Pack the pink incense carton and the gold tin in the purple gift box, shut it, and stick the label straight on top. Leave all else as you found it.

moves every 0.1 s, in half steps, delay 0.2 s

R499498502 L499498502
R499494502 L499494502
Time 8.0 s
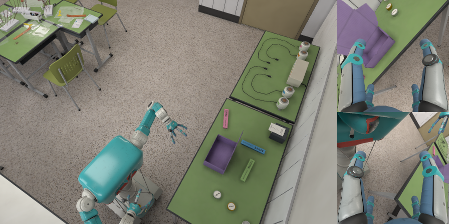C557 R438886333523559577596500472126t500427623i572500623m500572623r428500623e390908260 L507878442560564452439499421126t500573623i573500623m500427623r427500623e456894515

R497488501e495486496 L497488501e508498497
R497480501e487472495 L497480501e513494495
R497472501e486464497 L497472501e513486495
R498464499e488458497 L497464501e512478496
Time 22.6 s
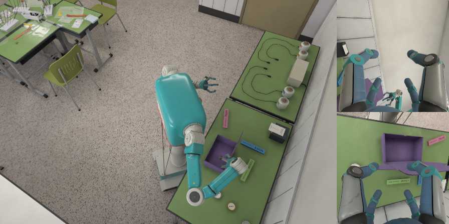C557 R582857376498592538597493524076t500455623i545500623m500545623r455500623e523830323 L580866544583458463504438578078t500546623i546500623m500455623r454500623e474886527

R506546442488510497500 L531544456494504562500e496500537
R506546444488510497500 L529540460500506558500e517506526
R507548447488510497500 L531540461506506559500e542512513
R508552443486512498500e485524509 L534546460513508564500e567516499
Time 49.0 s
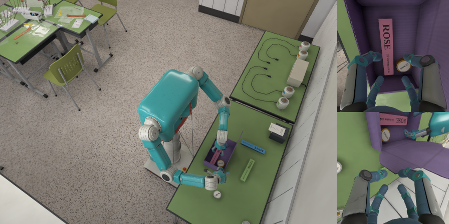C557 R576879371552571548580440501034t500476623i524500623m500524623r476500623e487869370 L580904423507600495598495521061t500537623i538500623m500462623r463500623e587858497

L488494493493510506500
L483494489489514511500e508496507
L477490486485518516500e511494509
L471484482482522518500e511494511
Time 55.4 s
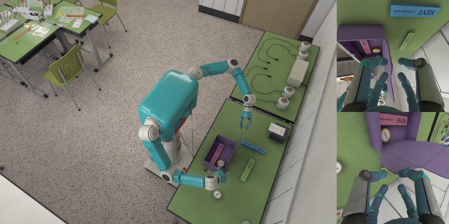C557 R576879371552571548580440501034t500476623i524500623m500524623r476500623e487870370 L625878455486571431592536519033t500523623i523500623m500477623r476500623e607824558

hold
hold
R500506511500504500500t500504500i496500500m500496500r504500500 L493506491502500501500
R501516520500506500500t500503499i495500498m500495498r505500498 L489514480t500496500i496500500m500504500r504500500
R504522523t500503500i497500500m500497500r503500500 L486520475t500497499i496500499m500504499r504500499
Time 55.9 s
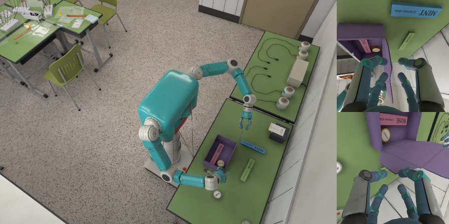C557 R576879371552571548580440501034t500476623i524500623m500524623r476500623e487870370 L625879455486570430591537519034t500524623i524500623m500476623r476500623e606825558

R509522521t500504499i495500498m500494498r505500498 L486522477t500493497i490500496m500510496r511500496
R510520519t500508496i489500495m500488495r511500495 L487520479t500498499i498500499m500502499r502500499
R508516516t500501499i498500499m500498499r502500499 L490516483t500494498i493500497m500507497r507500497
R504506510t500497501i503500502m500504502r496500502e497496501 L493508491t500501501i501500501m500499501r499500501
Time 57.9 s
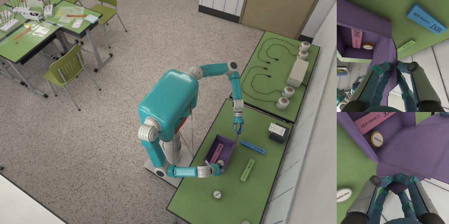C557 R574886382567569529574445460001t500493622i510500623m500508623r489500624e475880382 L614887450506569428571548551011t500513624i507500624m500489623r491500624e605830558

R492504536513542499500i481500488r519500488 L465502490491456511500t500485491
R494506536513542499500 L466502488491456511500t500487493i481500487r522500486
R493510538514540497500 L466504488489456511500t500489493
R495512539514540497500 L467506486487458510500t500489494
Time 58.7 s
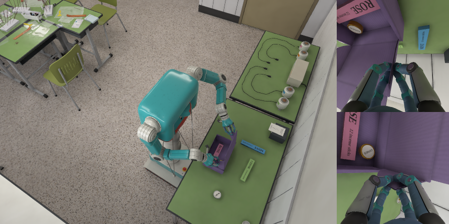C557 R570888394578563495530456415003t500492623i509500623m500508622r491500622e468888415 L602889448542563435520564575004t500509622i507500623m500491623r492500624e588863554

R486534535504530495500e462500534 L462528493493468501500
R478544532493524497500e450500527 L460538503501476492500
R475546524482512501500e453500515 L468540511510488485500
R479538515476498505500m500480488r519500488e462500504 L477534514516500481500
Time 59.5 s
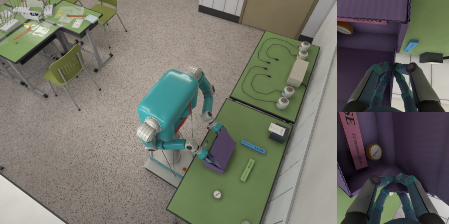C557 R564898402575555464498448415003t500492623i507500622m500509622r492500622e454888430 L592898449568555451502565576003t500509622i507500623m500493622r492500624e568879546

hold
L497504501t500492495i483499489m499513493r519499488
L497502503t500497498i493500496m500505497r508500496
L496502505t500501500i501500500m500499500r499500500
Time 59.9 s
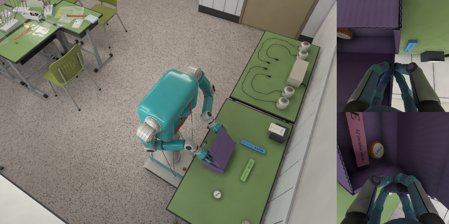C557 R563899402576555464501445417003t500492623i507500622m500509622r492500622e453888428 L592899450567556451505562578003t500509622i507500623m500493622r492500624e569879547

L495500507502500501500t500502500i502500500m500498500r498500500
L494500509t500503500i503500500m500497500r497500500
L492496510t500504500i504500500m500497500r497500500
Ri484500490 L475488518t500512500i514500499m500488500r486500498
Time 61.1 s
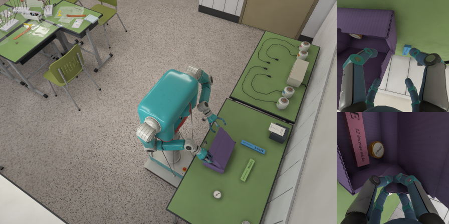C557 R563899402576555465501445417002t500492623i507500622m500508622r492500622e453888428 L583896465560557444501569572086t500551623i548500624m500451624r452500624e567871569

L586464475500500554500m500499500e602400477
Ri484500491m499480487 L574460457503498555500
L564458438504498560500
L550460421503494562500
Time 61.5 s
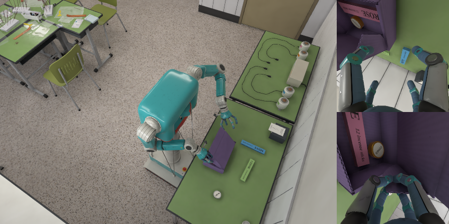C557 R563899402576555465502445417002t500492623i507500622m500508622r492500622e453888428 L605891466531572437473570567099t500556623i556500623m500444623r444500624e589848572

L530468404502492564500
L510482396503490562500
L492494393502486559500
L477506398499482556500
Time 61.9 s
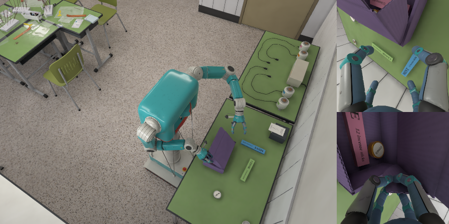C557 R563899402576555465502445417002t500492623i508500622m500508622r492500622e453888428 L616883449499580440443549566100t500556623i556500623m500443623r443500624e603840553

L465516401498480553500
L456524406497480550500
L450528411496480548500
L450530421495482543500
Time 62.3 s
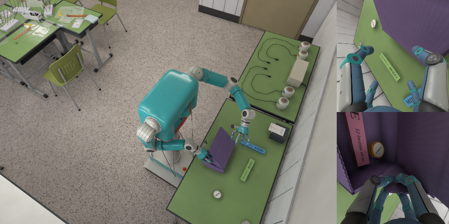C557 R563899402576555465502445417002t500492623i508500622m500508622r492500622e453888428 L611884426473574438420519557100t500556623i556500623m500443623r443500624e604846529

L454528434496482537500
L461524454498486527500
L468524478498492516500
L480518496499496508500
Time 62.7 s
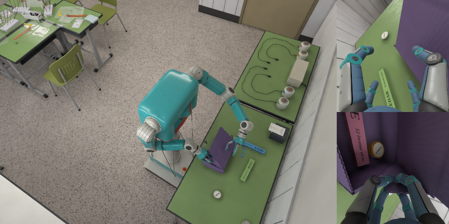C557 R563899402576555465502445417002t500492623i508500622m500508622r492500622e453888428 L600890409460561431411492545100t500556623i556500623m500443623r443500624e597854514

Ri485500491m499480486r519500487 L491506501
hold
hold
hold
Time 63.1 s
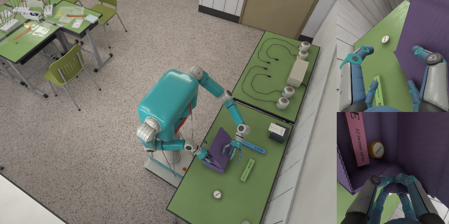C557 R563899402576555465502445417002t500492623i508500622m500508622r492500622e453888428 L595894406458557429410485542100t500556623i556500623m500443623r443500624e594858512

L497504503499498497500
R500504500t500510494i489500494m499485490r514500491 L491506505497496497500
R498502499t500503498i496500498m500494497r505500497 L494504504
R498500499t500499500i501500500m500501500r499500500 Lt500501500
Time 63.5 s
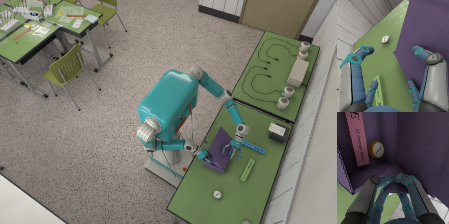C557 R563899402576555465502445417002t500492623i508500622m500508622r492500622e453888428 L595895406459557429410486542100t500556623i556500623m500443623r443500624e594858512

R496498498t500498500i502500500m500502500r498500500 Lt500502500
R496498500t500497500i503500500m500503500r497500500 Lr499500499
R496496500t500496500i504500500m500504500r497500500 Lr498500499
R493492501t500491500i509500500m500509500r492500500 Lt500502500
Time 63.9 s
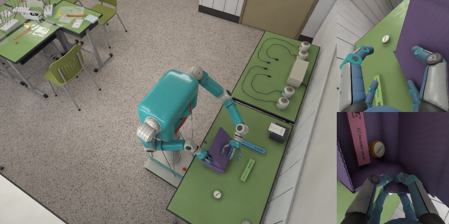C557 R562899402575556465502445417006t500490623i510500622m500510622r489500623e452888428 L595895406460556428409487540099t500556623i556500623m500443623r444500624e594859514

R480484507t500493500i510500500r492500500 Lr499500500
R467474517500498500500t500497500i505500501m500504501r496500500 Lt500502500r499500500
R456464528503494497500t500495500i506500501m500506501r494500500 Lt500502500
R454458538509488493500t500495500
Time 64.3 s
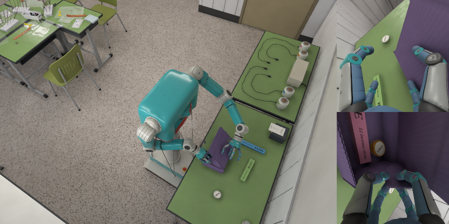C557 R559897403575556465503445416022t500482623i518500622m500517622r482500623e451888429 L595895406460556428409487540099t500556623i556500623m500443623r444500623e594859514

R463462543520476489500e450496469
R473468545530466484500e450500437 L497500501
R478468549536458480500e451498413
R477464556540452477500e453492399
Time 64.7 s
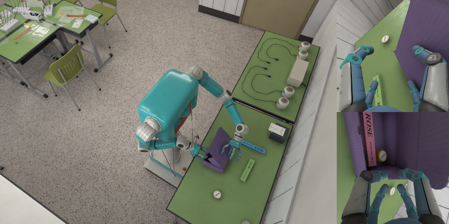C557 R551890411582554482511454412031t500478623i522500623m500522623r478500623e441887428 L594895406460556428409487540100t500557623i556500623m500443623r443500623e593859514

R475460561540450475500e460484386
R476460564542452476500e471478380
R477464562540454482500
R484464554534460490500
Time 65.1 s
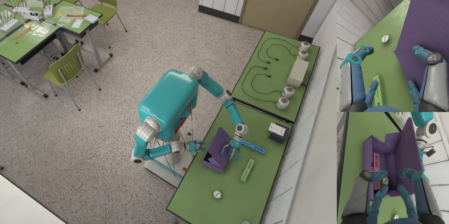C557 R546882425589538526537476410032t500477623i523500623m500522623r478500623e431885407 L594895406460556428409487540100t500557623i556500623m500443623r443500623e593859514

R522458531519474506500 Lt500502499
R563452510506488522500
R585450498496496531500
R586452490492500531500 Lt500501500
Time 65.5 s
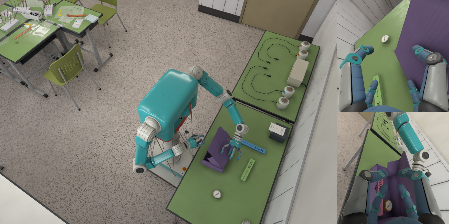C557 R545875434581527552556491418032t500477623i523500623m500522623r478500623e435882388 L594895406460556428410487541100t500557623i556500623m500443623r443500623e593859514

R567460490491502527500
R545472495494502519500
R522484498
R505492498499500502500 Lt500500501
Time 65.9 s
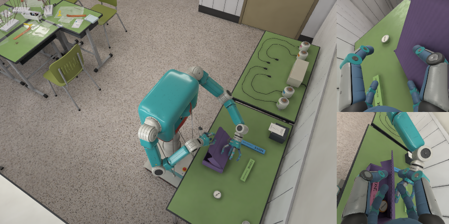C557 R562866433572546552558501419032t500477623i523500623m500522623r478500623e468883384 L594895406460556428409487540101t500558623i556500623m500443623r443500623e593859514

hold
hold
R499498502
Lt500500499
R498506506t500502499i496500498m500496498r503500499
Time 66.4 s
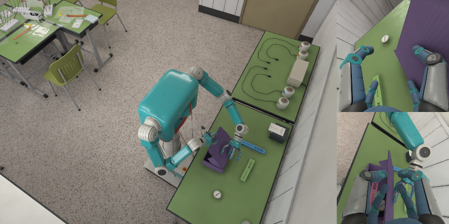C557 R565864432570549551558502419032t500477623i523500623m500522623r478500623e474881383 L594895406460556428410487541100t500557624i556500623m500443623r443500623e593859514

R495520511498500495500t500509496i486500494m500486494r513500495
R501530509496502494500t500515493i479500489m500479489r520500490
R507534503498502495500t500518490i474500484m500474484r525500485
R515530495t500514493m500481488r519500488
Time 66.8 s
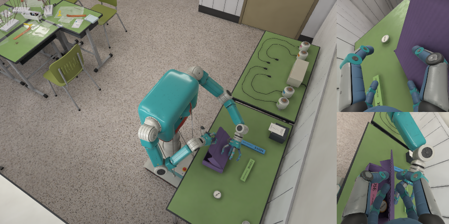C557 R565867433571549551558500418018t500483621i515500620m500514620r485500620e472882384 L594895406460556428409487541100t500556623i556500623m500443623r443500623e593859514

R520532489t500492506i512500508m500510506r490500505
R519528484i511500508m500507505r494500504
R513516490t500492504m500506504 Lr495500500
R504502500t500505497i492500496m500491496r510500496 Lr494500500
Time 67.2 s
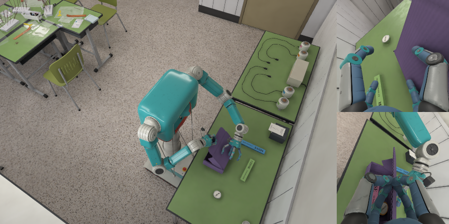C557 R567872434573547550558499418005t500491618i504500615m500509618r491500617e469883386 L595895406460556428409488541099t500556623i556500623m500443623r447500623e594859514

Rt500515492i480500488m500479488r521500489 Lt500501501r493500500
R497496501t500499502i502500503m500502503r497500503 Lr493500499
Rt500495503i504500503m500503503r496500503
Rt500503498i492500495m500492495r508500495 Lt500499500
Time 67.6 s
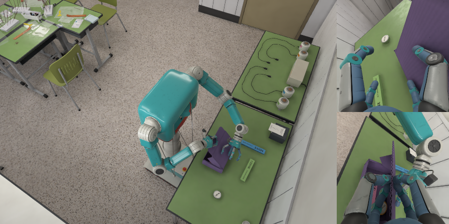C557 R569875432573548550557499418006t500490619i508500619m500509619r491500619e469883385 L594895406460557428410488541100t500557623i556500623m500443623r444500624e593859514

R499498502t500515491i478500485m500478485r522500485
R497498503497500497500t500517490i477500483m500476483r524500484
R494502504494500489500t500508496i485500491m500485491r515500491
R491508505489500480500
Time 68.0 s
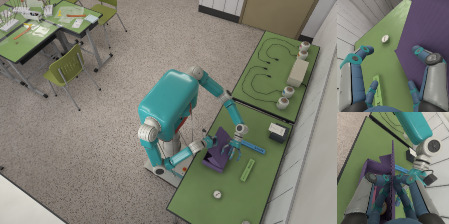C557 R569874432573548550557498418004t500491619i507500619m500508619r491500619e469883385 L594895406460557428409487541100t500557623i556500623m500443623r442500623e593859514

R489512506483500472500t500510495i482500488m500482488r518500488 Lr499500500
R488518508479498466500t500512493i479500485m500479485r521500486
R488524508476498458500t500513491i477500482m500477482r523500483 Lr501500500
R491528505472500452500t500513490i477500483m500478483
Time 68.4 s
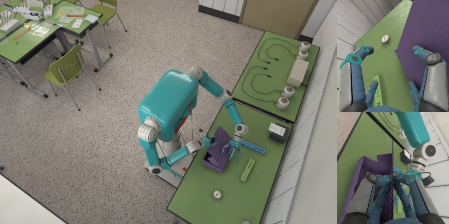C557 R567876433579541546556484418004t500491620i508500620m500508620r491500620e463884387 L594895406460557428409487541100t500556623i556500623m500443623r441500623e593859514

R492528503470500451500t500513491
R495528502470500451500 Lr500500501
R497530501470500451500
R501532498468500450500
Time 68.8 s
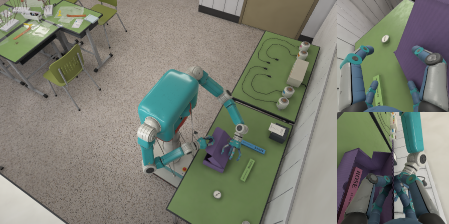C557 R565881434590517540543449425002t500492619i508500620m500508620r491500620e451885389 L594895406460557428409488541099t500556623i556500623m500443623r443500623e593859514

R504532495468500450500
R507532492470502451500
R510532491471502454500 Lr498500499
R509528493474500459500
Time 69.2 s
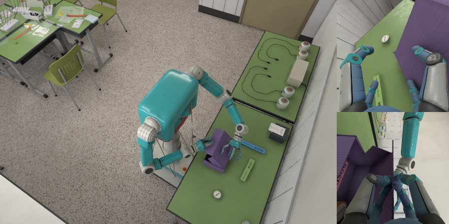C557 R565886435592491539519423439002t500492619i508500620m500508620r491500620e448884387 L594895406460557428409488541100t500556623i556500623m500443623r445500624e593859514

R512524492476500464500 Lr496500499
R510518491481502473500
R509514493486502481500 Lr495500499
Rt500507496i488500493m500488493r512500493 Lr494500499
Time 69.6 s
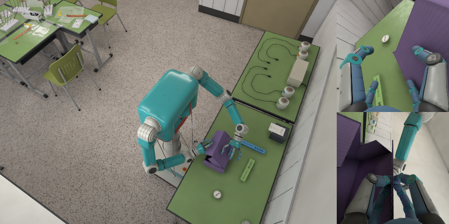C557 R566891434586471542494412453003t500492619i508500620m500508620r492500620e454885387 L594895406460557428409488541100t500556623i556500623m500443623r446500623e593859514

R502502494502500505500t500501500i499500500m500499500r501500500
R499494497508500516500t500499500i502500500m500501500r498500500 Lr493500499
R497488501513502527500
R495484502517502533500m500500499 Lr492500499
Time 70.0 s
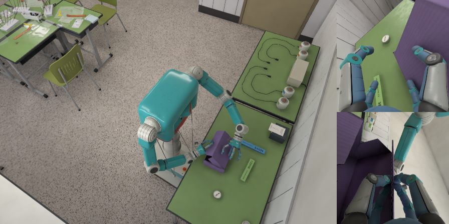C557 R566891434585469543491411455005t500491620i509500621m500509621r491500620e456885388 L594895406460556428409488541100t500556623i556500623m500443623r446500623e593859514

R493480501520500536500
R493478501523500540500i499500500 Lr492500499
R495478502522500541500
R497478503520500536500t500500499 Lr491500499
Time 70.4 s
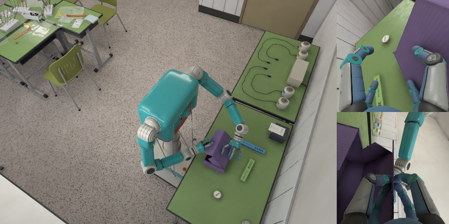C557 R565888434591485540511418444007t500490620i510500620m500510620r490500620e451884387 L594895406460556428409488541100t500556623i556500623m500443623r445500623e594859514

R497480501518500531500
R489482506515500526500r501500500 Lr491500498
R472482517510500517500t500501499 Lr491500498
R460484523506500511500i499500499
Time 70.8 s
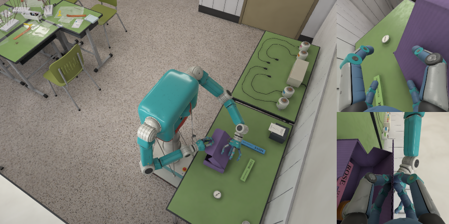C557 R565884434592504539531433433007t500489620i510500620m500510620r489500620e448884387 L594895406460556428410488541100t500556623i556500623m500443623r444500623e594859514

R460486523505500509500m500499499 Lr502500501
R474490517m500498499 Lr506500501
R488496508501500503500
Rt500501500
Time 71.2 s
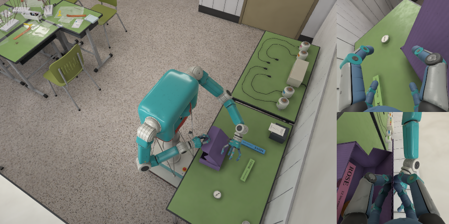C557 R558882438592510539537439430007t500490619i510500620m500510620r489500620e441885392 L594895406460557428410487541099t500556623i556500623m500443623r437500622e593859514

hold
Rt500502500
Ri498500499r501500499
hold
Rr502500499
Rt500501499
R497500501
hold
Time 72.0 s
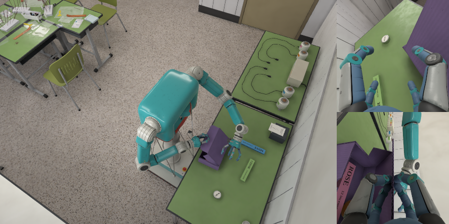C557 R557882439591511539537440429006t500490620i510500620m500510620r490500620e440885393 L594895406460556428409487541100t500556623i556500623m500443623r443500623e593859514

Rm500497499
R500498500e504498491
Re505496483
Rt500502498e507494477
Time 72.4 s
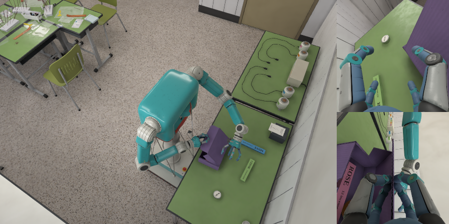C557 R557882439591511539537440429006t500490620i510500620m500510620r490500620e440885394 L594895406460556428409487541100t500556623i556500623m500443623r443500623e593859514

Re508494475
Rt500497502i502500502m500501501r497500502e509494478
R497494501502502505500t500501501i494500498m500494497r505500498
R494492504503506514500t500507497i487500492m500486492r513500492e501504509 L497498501500498500500
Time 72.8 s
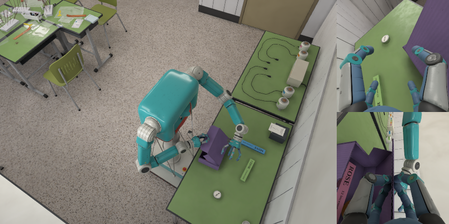C557 R557882439591511539537440429006t500490619i510500620m500510620r490500620e442884389 L594895406460556428409487541100t500556623i556500623m500443623r443500623e593859514

R491486507505508524500t500510494i484500490m500484490r516500490e502508522
R489482511509510532500i486500491e505512535 L499496502499500497500
R488478513512514539500t500509495m500484490e519516549 L499496502499500497500
R486476514513516547500i486500491r515500491 L499498502499498497500
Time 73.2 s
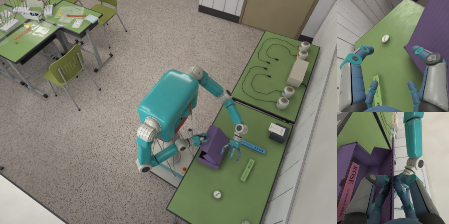C557 R555880440591521536541448426004t500491620i508500620m500508620r491500620e442885390 L594895406460556428409487540100t500556623i556500623m500443623r443500623e593859514

R484474513514516551500t500510494i485500490m500483489r515500490e556516549
R484474513516516552500m500483488r516500489e583508519
R485478509513516548500t500511493i484500489m500482488r517500489e592500503 L498498499498500499500
R491482507509514541500m500482487r518500488e583498514
